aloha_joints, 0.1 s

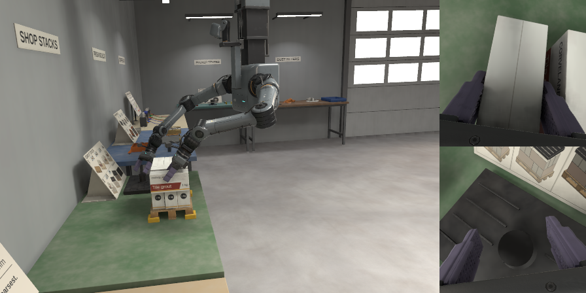R joints 64 40 -101 67 -16 -3 -99, 666 -239 102, 56 34 -75, 53 -85 0, 80. L joints 53 60 -69 97 -39 -27 -87, 603 314 212, 60 -14 -78, -22 -98 1, 66. Torso joints 507. Base. Camera 875 1823 688, -33 -92 -22, -94 34 -4
[0.924, 1.043, -1.213, 1.694, -0.676, -0.467, -1.516, 0.70, 1.124, 0.693, -1.758, 1.167, -0.285, -0.046, -1.725, 0.85, 0.507, 0.000, 0.000, 0.000]

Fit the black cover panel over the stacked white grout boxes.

[1.005, 1.024, -1.173, 1.639, -0.903, -0.333, -1.449, 0.70, 1.079, 0.651, -1.763, 1.091, -0.243, -0.020, -1.742, 0.85, 0.507, 0.000, 0.000, 0.000]
